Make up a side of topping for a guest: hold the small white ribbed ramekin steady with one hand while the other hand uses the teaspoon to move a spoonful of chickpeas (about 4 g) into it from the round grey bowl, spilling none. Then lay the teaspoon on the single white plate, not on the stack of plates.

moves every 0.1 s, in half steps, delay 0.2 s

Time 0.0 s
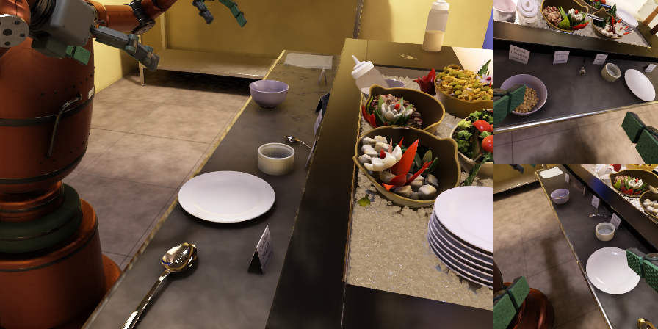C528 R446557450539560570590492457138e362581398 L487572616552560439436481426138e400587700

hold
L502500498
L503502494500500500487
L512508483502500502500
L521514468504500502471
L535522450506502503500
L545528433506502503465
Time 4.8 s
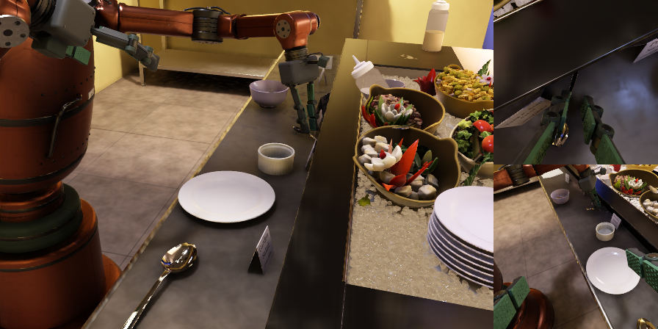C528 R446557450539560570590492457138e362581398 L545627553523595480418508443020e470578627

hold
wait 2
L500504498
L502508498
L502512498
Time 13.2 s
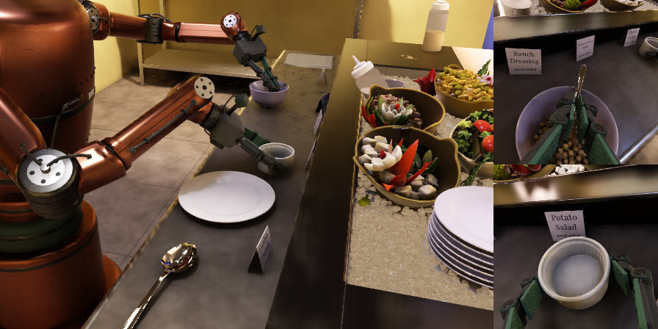C528 R520632510581558511513500401087e413610436 L523620613550556434418504442005e411596693

L497496506515500511500
L496496502517500510500
L498496502517500512500
L498496500516502515500
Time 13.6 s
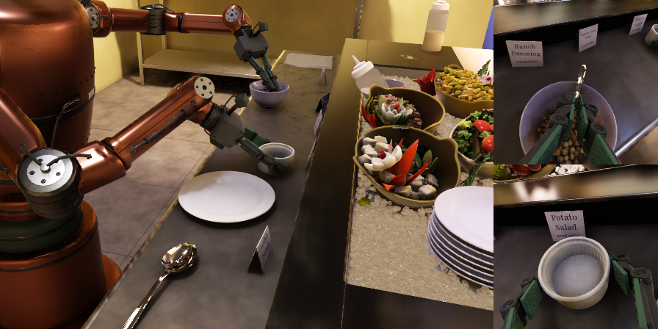C528 R520632510581558511513500401087e413610436 L522619615546565440418504443005e415588694

L500494500514502515500
L502492500514502517500
L504490498514504521500
L506490495509506527500
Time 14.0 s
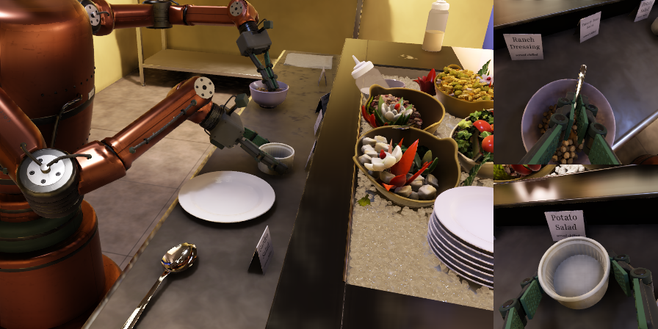C528 R520632510581558511513500401087e413610436 L522619615539575446417502444005e420582692

L507492493503508532500
L509490493498510536500
L511488491494510537500
L513488489490510537500
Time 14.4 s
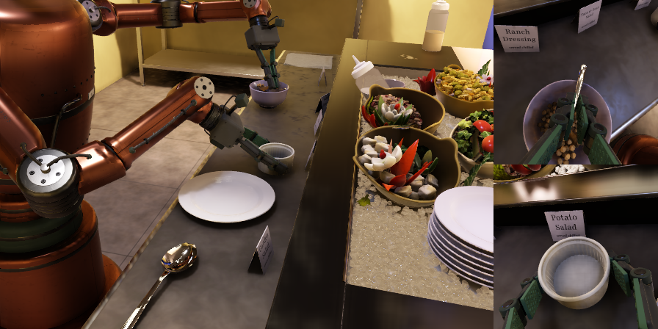C528 R520632510581558511513500401087e413610436 L523617614523583448416490447005e430580687

L513490487486508536500
L513492487483508534500
L513492487485508532500
L509492489490506523500
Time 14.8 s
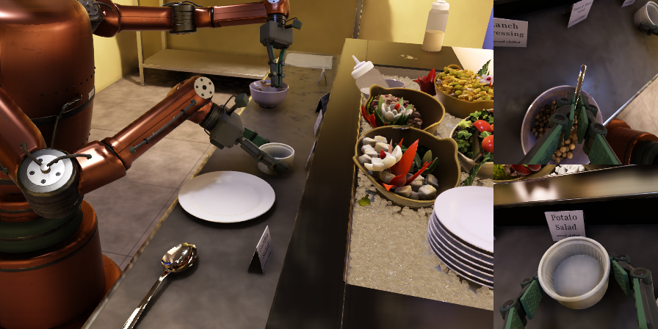C528 R520632510581558510513500401087e413610436 L526615612499581441418466454005e443582675

L505490489495504513500
L503490492502500500500
L501490494509498491500
L501494494523494486500
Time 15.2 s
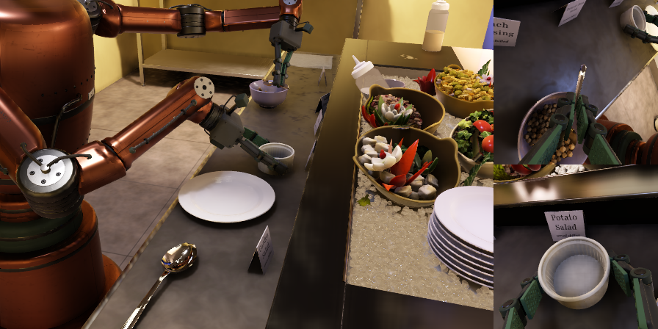C528 R520632510581558511513500401087e413610436 L527614610486576436422452460005e452582665

L499498492532494483500
L499498492538494480500
L499500492540496480500
L500500496538498480500
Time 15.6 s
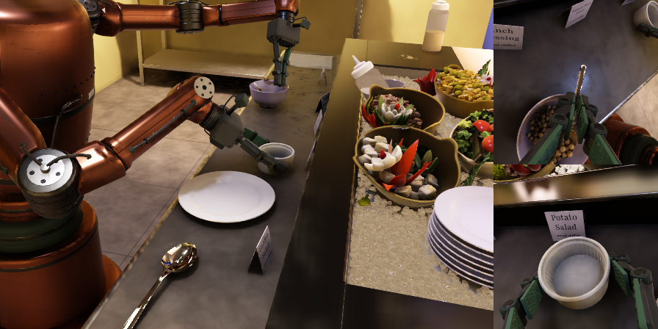C528 R520632510581558511513500401087e413610436 L528613609495585448419466451005e450579668

L497502494538500480500
L498502496538500480500
L495502494536502482500
L498500498525502487500
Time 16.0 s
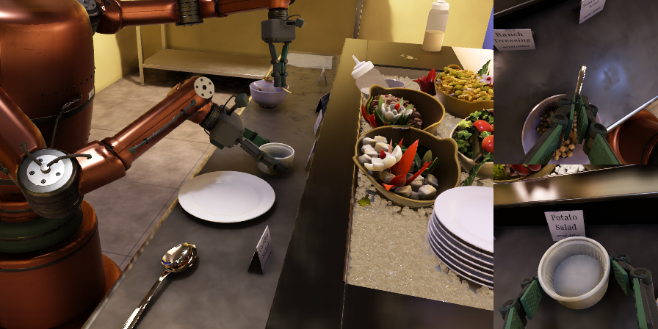C528 R520632510581558510513500401087e413610436 L527614608508595471417490445005e450573669

hold
hold
hold
hold
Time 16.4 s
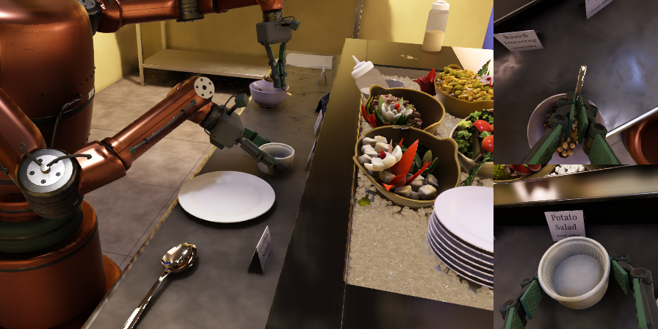C528 R520632510581558511513500401087e413610436 L527614607515598485417504445005e450570669

hold
hold
L499500494500498500500
L499498490500496500500
L500498478500494500500
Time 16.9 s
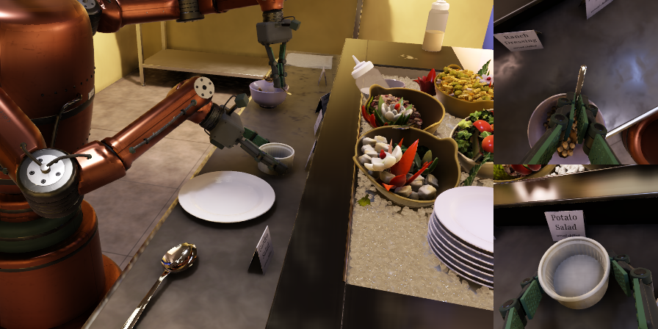C528 R520632510581558511513500401087e413610436 L527614607515598485417504445005e450570669

L500496464500490500500
L502494443500484500500
L503492427502480500500
L505490413502476500500
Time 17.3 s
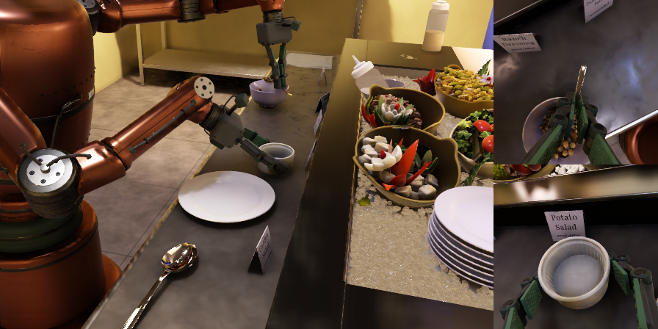C528 R520632510581558511513500401087e413610436 L527614604515598485419504442005e452570667

L504492401500472502500
L505490395500470502500
L505490395500470500500
L505490395500470500500
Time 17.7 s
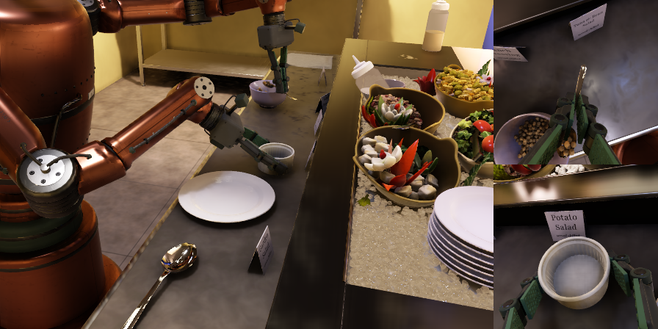C528 R520632510581558510513500401087e413610436 L528612589516598488428504431005e459570657

L505490395500470498500
L507492393500470498500
L507492393500470496500
L507496395498470496500
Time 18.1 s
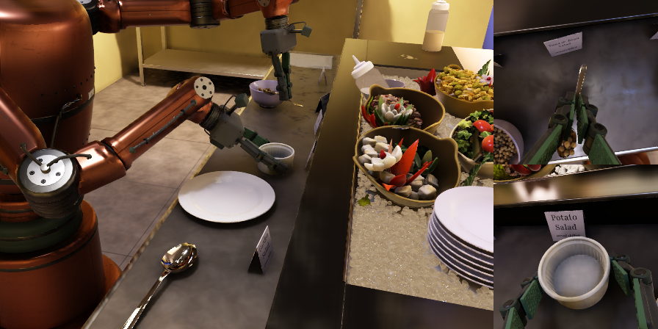C528 R520632510581558510513500401087e413610436 L529611569518598492443503418005e466569641

L509496395497470494500
L509498395495470494500
L511498392495470492500
L511498394495472492500
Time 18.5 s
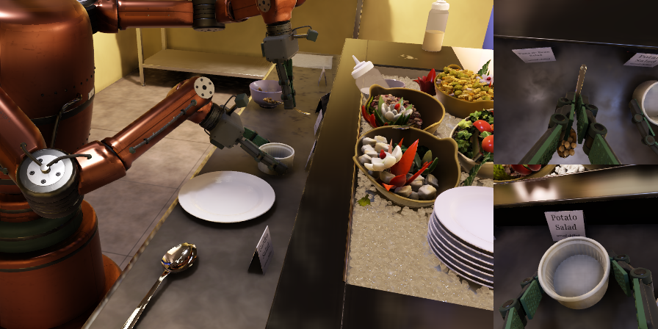C528 R520632510581558510513500401087e413610436 L531610550520598495460503408005e471568624

L511500394497472492500
L512500396495472490500
L510500400493472491500
L509500415489476489500
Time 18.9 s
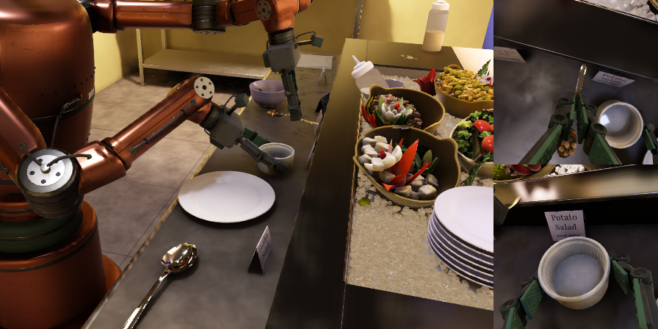C528 R520632510581558510513500401087e413610436 L533610530525597497478503402005e472565604

L509502427485480489500
L509504447477486488500
L508506463471490487500e505538528
L506508483464494486500
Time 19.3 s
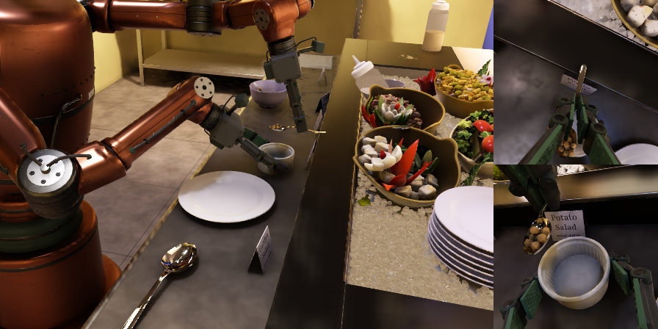C528 R520632510581558511513500401087e413610436 L535610513531595496494498400005e471564589

L505510493462498484500
L504510502460500484500
L502510504460500484500
L500508504458500484500
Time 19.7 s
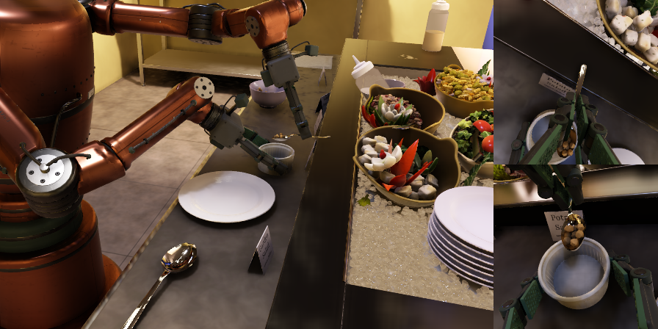C528 R520632510581558511513500401087e413609436 L536612508540589479498478402005e472572598

L500508504458500484500
L501508506458502484500
L499508508458502484500
L497506510458502482500
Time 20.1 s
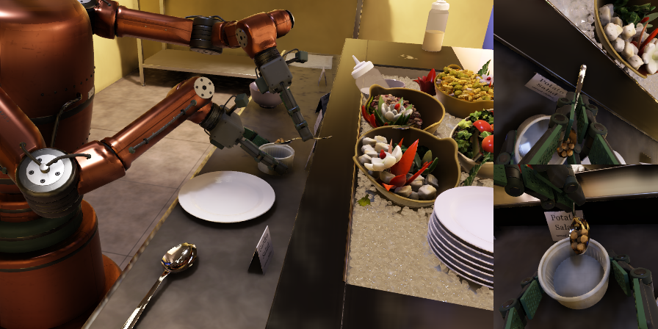C528 R520632510581558511513500401087e413609436 L536614509549576458495454411005e471583614

L497506512458500482500
L495506513460500482500
L493506513460500484500
L493506513460500482500
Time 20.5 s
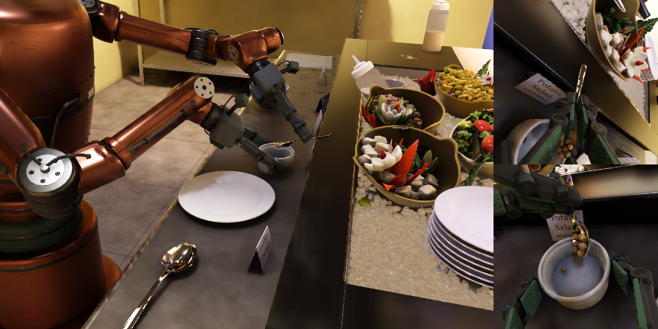C528 R520632510581558511513500401087e413609436 L536615510555557440488433426005e465596628

L493508513458500484500
L495506513462500484500
L495504513466500485500
L495502509473500489500
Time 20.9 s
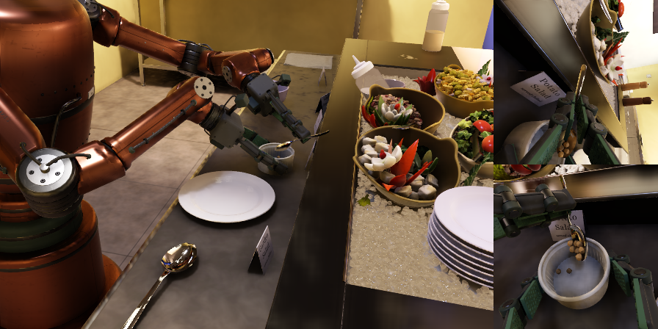C528 R520632510581558511513500401087e413609436 L535616513560534428481419445005e457610637

L497504506479500490500
L498502504485500493500
hold
hold
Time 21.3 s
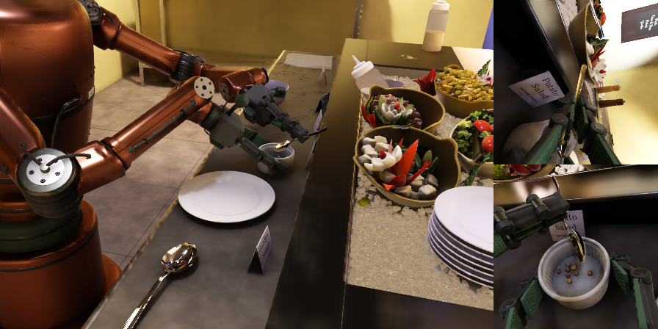C528 R520632510581558510513500401087e413609436 L534617515562516423474412461005e451619641

hold
R500500500500500500507
hold
R500500500502500500511
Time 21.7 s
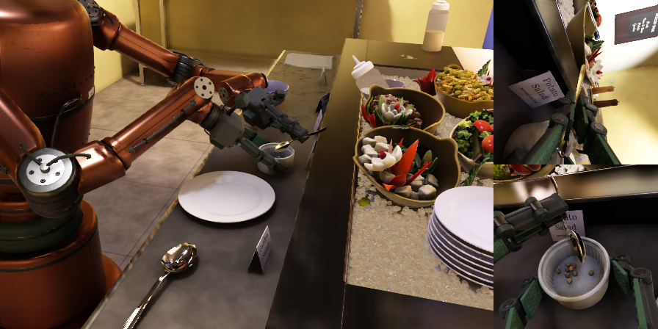C528 R520632510581558510513500401087e413609436 L534617515562512423473411464005e450620641

hold
R500498500
hold
R500498500500500500514
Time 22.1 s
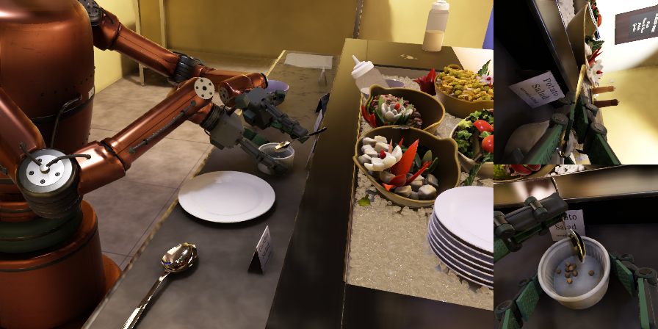C528 R520632510581558511513500401098e413610436 L534617515562512423473411464005e450620641

R496496498 L500498500
R490492499500500500518 L500496500502500502500
R476478496 L502490498506500503500
R459464496500500500505 L504480496513500505500
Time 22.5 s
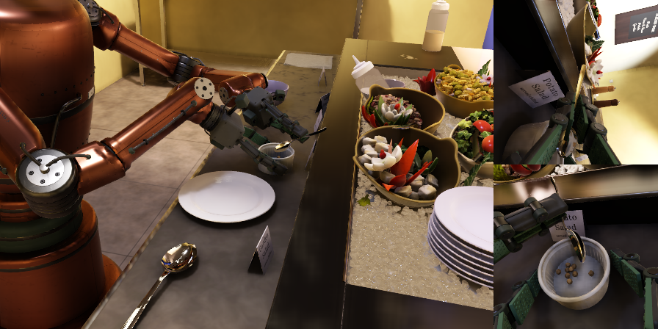C528 R520632510581558511513500401109e413610436 L534617515562512423473411464005e450620641

R443448490 L505472491521500508500
R430440487 L505464489527500511500e545436485
R429440475498502500500 L500462482534502515500
R435448458 L496464476536502514500
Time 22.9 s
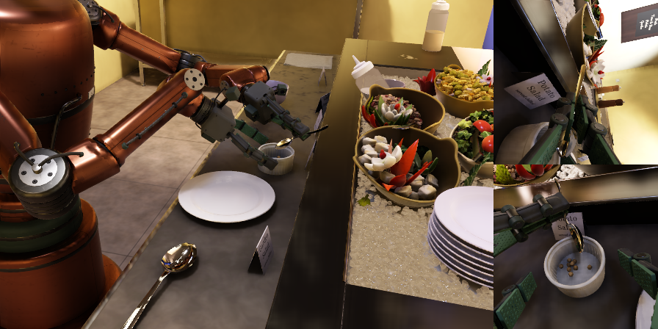C528 R514626509581558511513501401122e411608432 L535614514562519424475413458005e453616640

R447460431500504500500 L487472467538504514500
R458472404500506502500 L476482458540506514500
R466482387500508502500 L467488451540506514500
R472484378500508500500e412462428 L463492448540508514500
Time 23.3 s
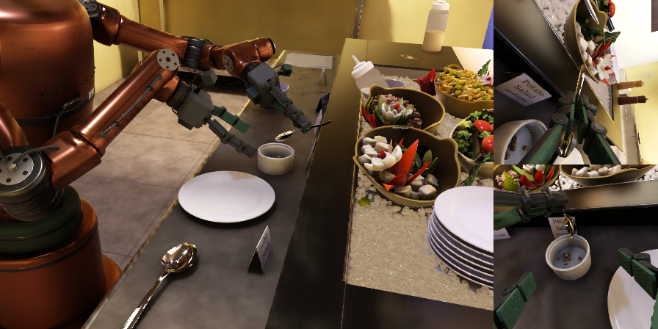C528 R502616502581558510512500401122e405603424 L535608510558540429482422440005e462602634

R472486378500508500500 L458496446537508512500
R471484376500506500500 L456496444537508512500
R472486378500506500500 L454498444537508512500
R471486376500508500500 L454500444539508512500
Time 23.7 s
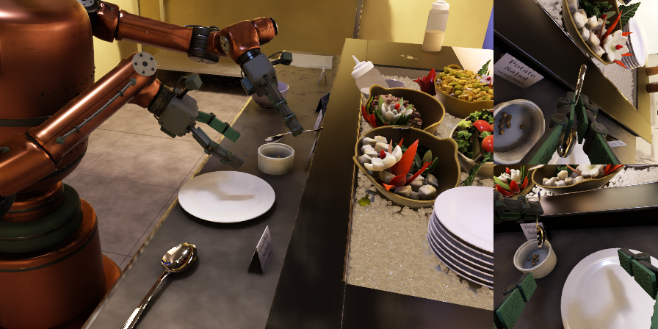C528 R496613481581558506507500400122e390597411 L528607501551561440484437424005e469590621

R472486378500508500500 L448506447539508512500
R472484378500508500500 L442512448539508512500
R472484378498508500500e409440471 L435520450539510510500
R472484378498508500500e411436477 L429526451539510508500
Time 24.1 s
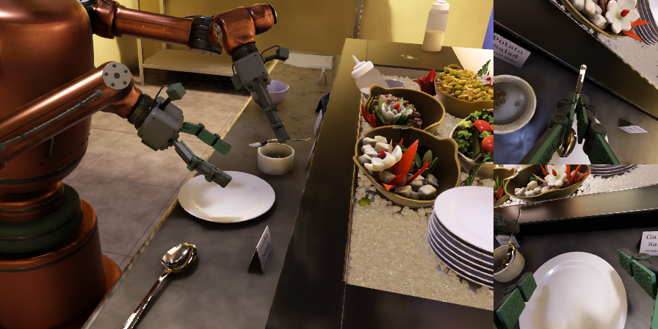C528 R490610458581558503503501400122e371589401 L520607490543578454484457411005e471579602

R472484384500508500500e416436482 L425530451539510508500
R475486394500506500500 L423532452537510508500
R481490415500506500500 L425536453535510507500
R488492443 L433538458533510505500
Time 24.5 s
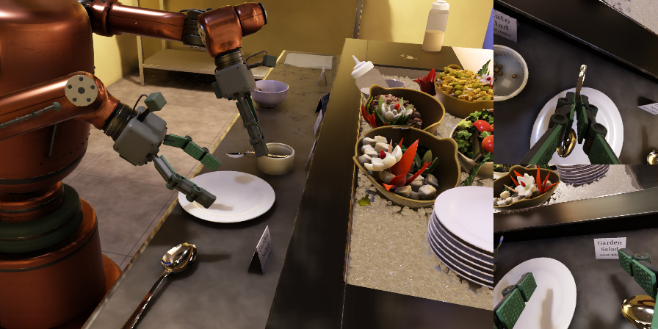C528 R485608436581558498498500400122e355578397 L507612481535590473480479404005e469571583

R493494473 L450540463527508505500
L467538467519504504500
L483536476512502503500
L496530482
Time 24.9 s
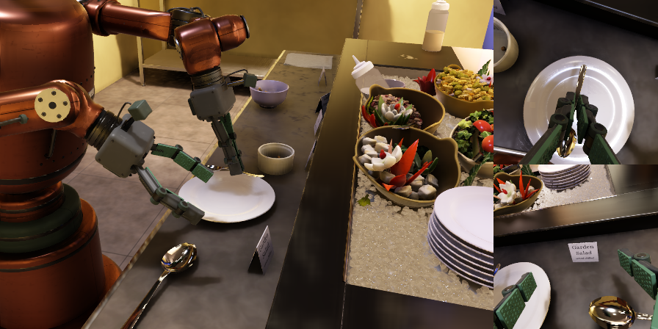C528 R483606423581558497496500400122e347572396 L495619473530595491475499403005e462568564

L503522490
L503514494
hold
hold
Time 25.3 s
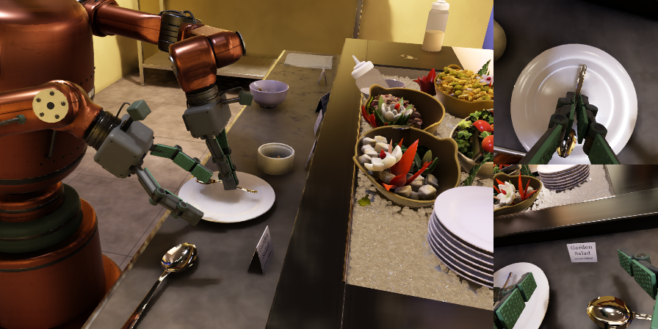C528 R482606423581558496495500400122e347572396 L493625469529596496474504403005e457569557

L500500500
hold
R500500500
hold
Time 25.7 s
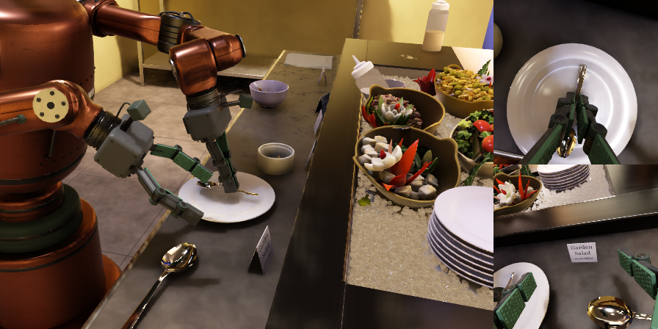C528 R482606423581558496495500400122e347572396 L493626468529596496474504404005e457569556

L498500502
L500504502
L500510502
L500514500
L498514500
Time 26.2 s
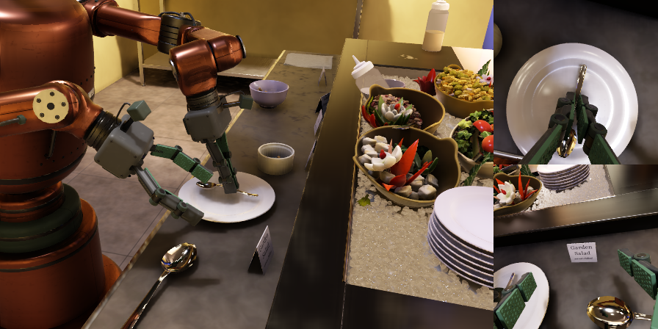C528 R483606423581558496495500400122e347572396 L493627469529596496474504404005e457569557

L500512500500500500510
L500508500
hold
hold
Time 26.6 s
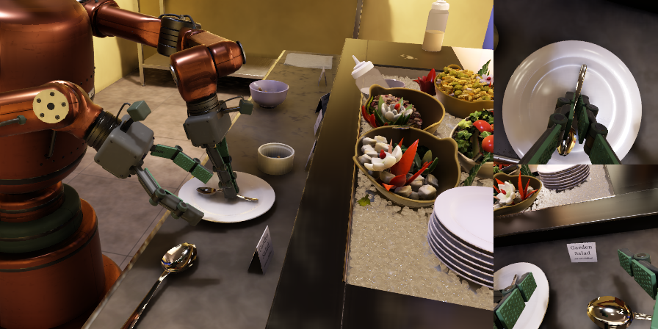C528 R483606423581558496495500400122e347572396 L493629468529596496474504404010e457571556

hold
hold
hold
hold
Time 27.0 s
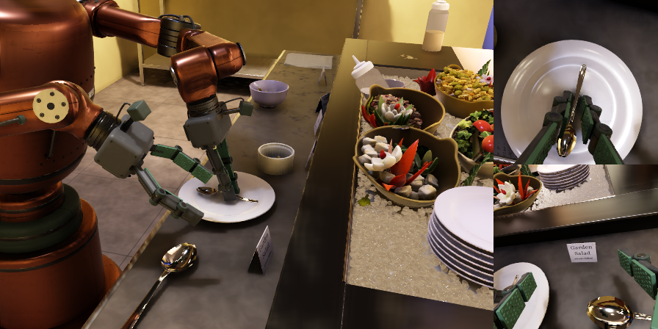C528 R483606423581558496495500400122e347572396 L493630468529596496474504404016e457571556

L498498502
hold
hold
L500498502
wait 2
L500498500500500500510
L500496500
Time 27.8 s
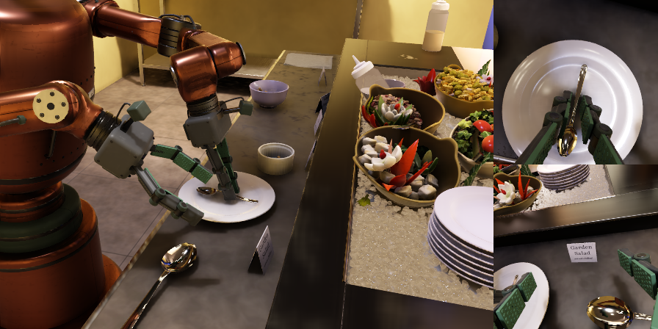C528 R483606423581558496495500400122e347572396 L493629469529596496474504404016e457571557

L498494500500500500510
L498490502
L496486504500500500504
L495472509
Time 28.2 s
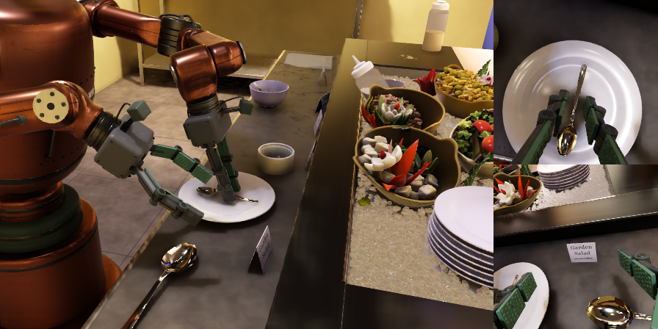C528 R483606423581558496495500400122e347572396 L493629468529596496474504404027e457571556

L487458515500500500504
L477444530
L464440546500500500503
L456436559
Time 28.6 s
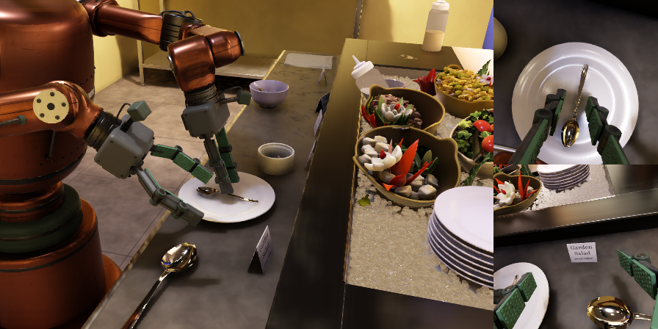C528 R483606423581558496495500400122e347572396 L492623470529596496474504404034e458569558

L448436566
L448438564
L454444559e519462548
L466460544e512458535
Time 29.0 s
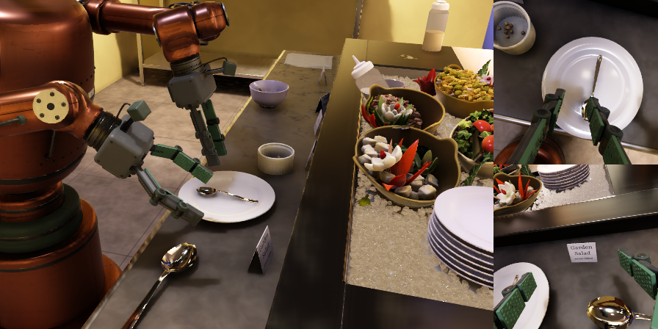C528 R483606423581558496496500400122e347572396 L484612481530595495474503404037e464565568

L479474528502498502503e506464521
Le501482508
L496496504
hold
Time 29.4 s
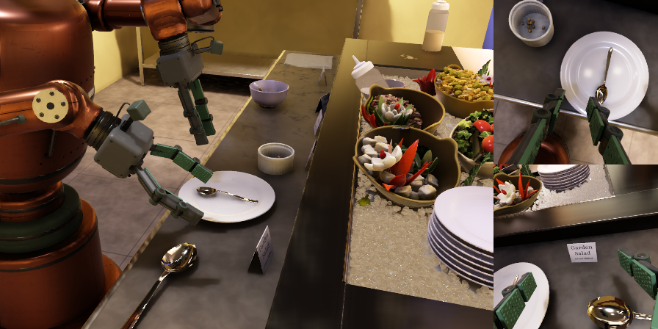C528 R482606423581558496495500400122e347572396 L478605488530595495474503403037e467559576

hold
hold
hold
hold
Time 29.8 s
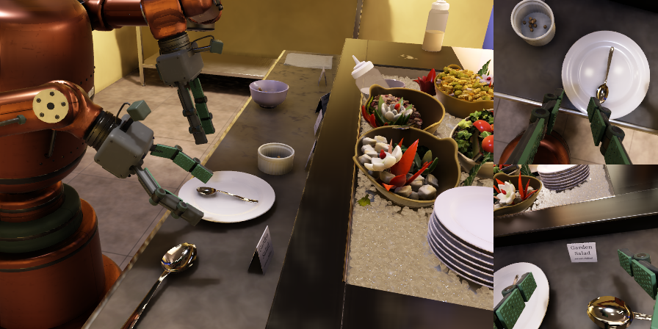C528 R482606423581558496495500400122e347572396 L478604488529596496475504403040e466558576

hold
hold
hold
hold
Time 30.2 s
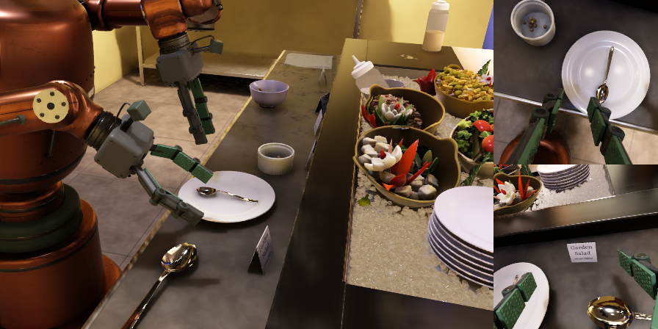C528 R483606423581558496495500400122e347572396 L478604488529596496475504403040e466558576

hold
hold
hold
hold
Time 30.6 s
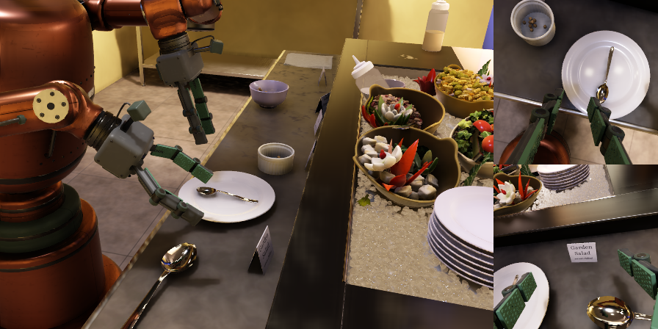C528 R483606423581558496495500400122e347572396 L478604488529596496475504403040e466558576

done
